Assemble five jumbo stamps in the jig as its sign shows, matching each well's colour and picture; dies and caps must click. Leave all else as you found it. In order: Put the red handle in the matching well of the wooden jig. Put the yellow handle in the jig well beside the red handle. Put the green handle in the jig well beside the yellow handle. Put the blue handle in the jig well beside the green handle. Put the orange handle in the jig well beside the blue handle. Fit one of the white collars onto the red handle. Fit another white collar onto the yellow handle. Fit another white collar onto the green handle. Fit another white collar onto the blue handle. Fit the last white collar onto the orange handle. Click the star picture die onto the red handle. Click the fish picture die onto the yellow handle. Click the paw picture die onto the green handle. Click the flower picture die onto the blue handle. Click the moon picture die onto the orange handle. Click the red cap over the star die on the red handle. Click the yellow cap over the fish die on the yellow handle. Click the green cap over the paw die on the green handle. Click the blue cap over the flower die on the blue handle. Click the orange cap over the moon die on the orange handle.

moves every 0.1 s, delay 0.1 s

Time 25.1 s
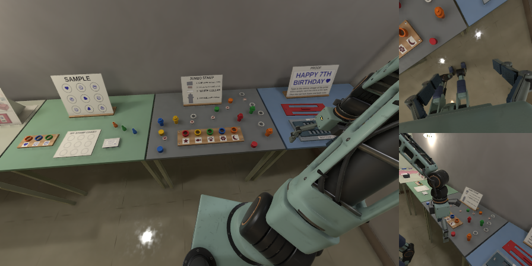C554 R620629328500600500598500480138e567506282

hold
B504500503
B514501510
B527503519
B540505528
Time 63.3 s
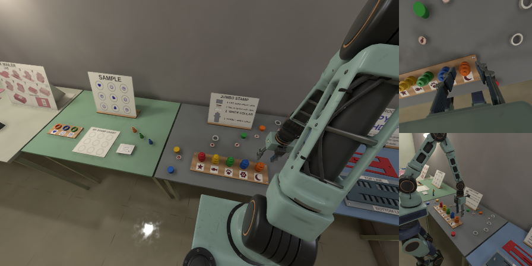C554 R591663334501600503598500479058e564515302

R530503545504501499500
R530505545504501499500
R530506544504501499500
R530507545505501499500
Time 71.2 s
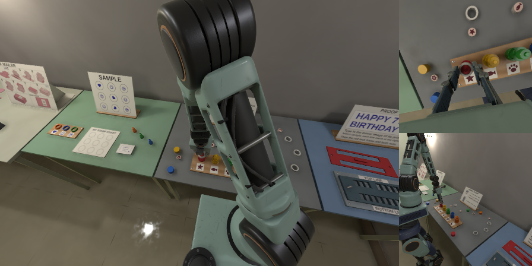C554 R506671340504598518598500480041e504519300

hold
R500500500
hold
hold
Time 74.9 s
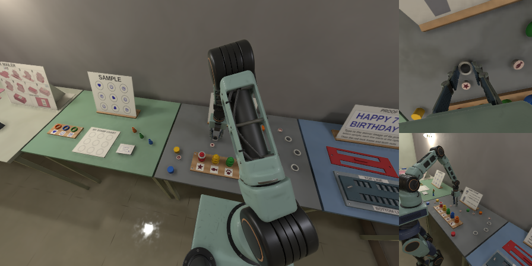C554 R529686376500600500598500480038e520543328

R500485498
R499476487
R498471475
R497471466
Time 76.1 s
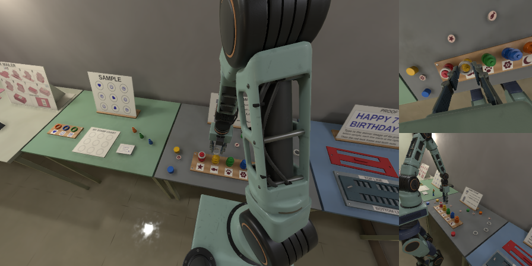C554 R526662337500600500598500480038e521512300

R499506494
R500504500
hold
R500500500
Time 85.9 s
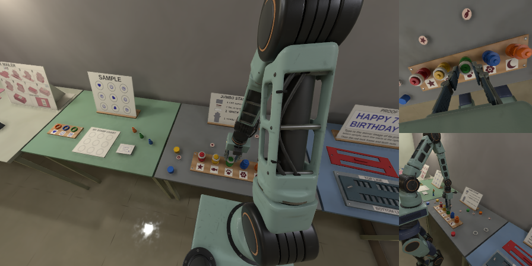C554 R545672332500600500598500480045e536517310

R500502500
R500500500
hold
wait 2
R500491500
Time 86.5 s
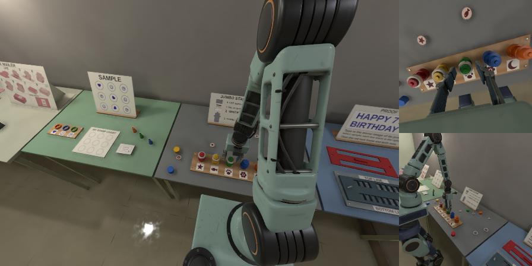C554 R545672332500600500598500480057e536517310

R503482501e493488484
R516475503e498485479
R530473505e508485480
R543480507e518492490
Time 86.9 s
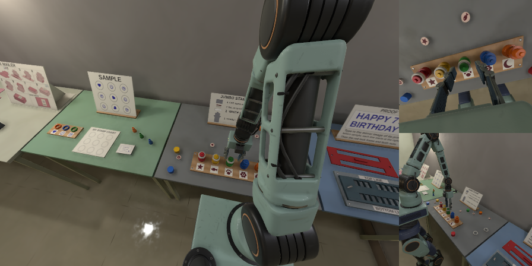C554 R550663333500600500598500480057e537511302

R550491509e524500501
R553500509e527507509
R553503509e527510511
R552505509e527512512
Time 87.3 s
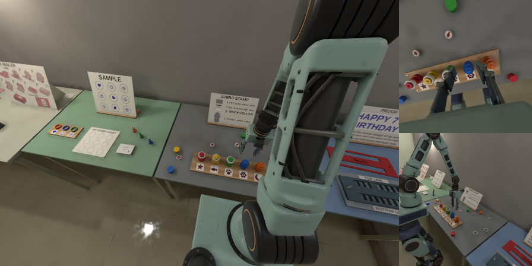C554 R571660336500600500598500480057e548513304

R551507509
R551508509
R551509509
R551510509
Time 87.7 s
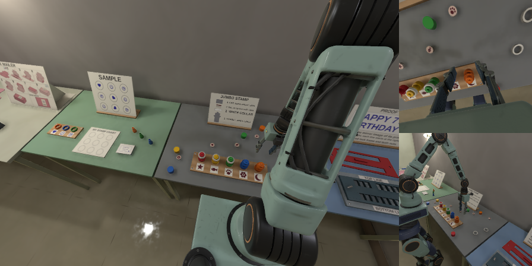C554 R594663340499600500598500480057e562520309

R551511509
R551511509
R550512509
R550512509
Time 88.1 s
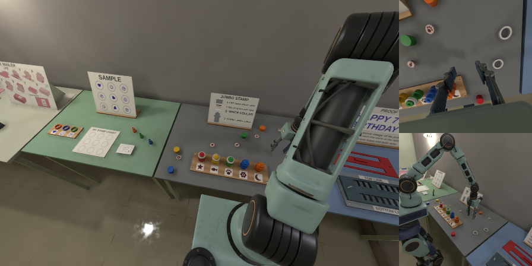C554 R616668344499600499598501480057e575530313

R550513509
R551514509
R549515508e526532506
R543515507
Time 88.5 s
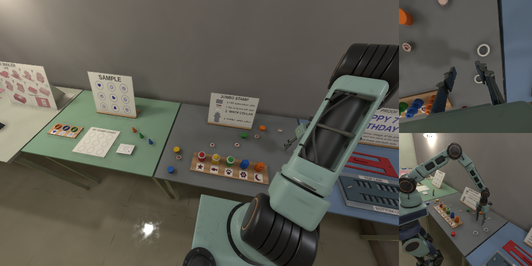C554 R638674347499600499598501480057e588543315

R534514506
R519512503
R506509502
hold
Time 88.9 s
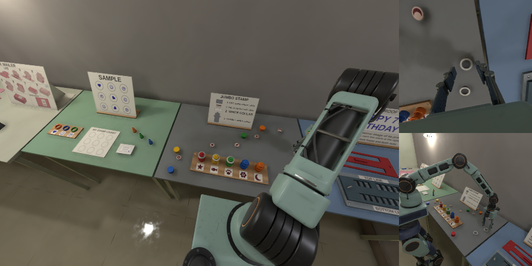C554 R650680349499600499598501480057e594552316

hold
hold
hold
hold
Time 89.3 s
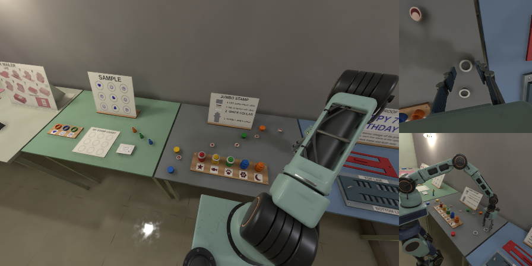C554 R650680350500600500598500480057e594552316

R500508499
R500514499
R500513500
R500508501500500500460
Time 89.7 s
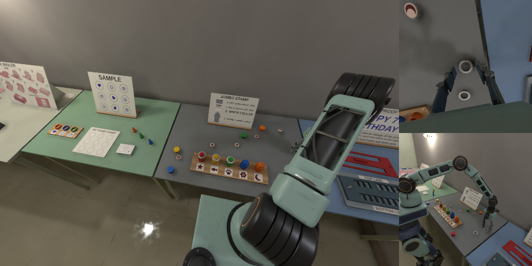C554 R650685349500600500598500480057e595555317

R500504500500500500460
R500502500500500500460
R500500500501500500460
R500500501500500500460
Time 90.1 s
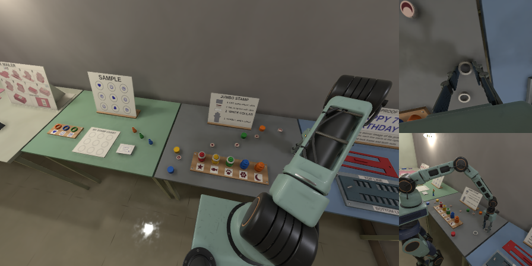C554 R650686349500600500598500480039e595555317

R500500500500500500500
R500500500
hold
hold
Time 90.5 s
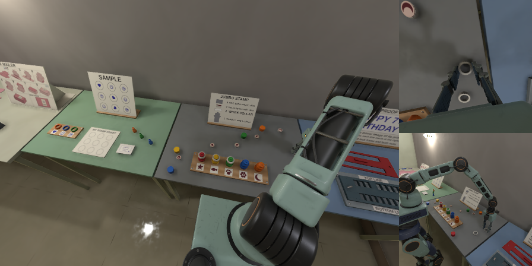C554 R650686349500600500598500480038e595555317

R500493500
R497486499
R481479495
R464476491
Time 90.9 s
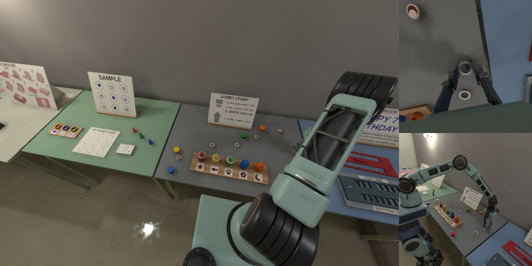C554 R646681348500600500598500480038e592549316

R454477489
R450482487
R449486486
R449486486
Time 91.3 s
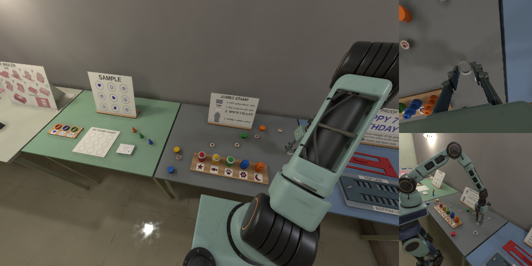C554 R625672343501600501598500480038e580533313

R449487487e468474494
R448488487
R448489487
R449489487
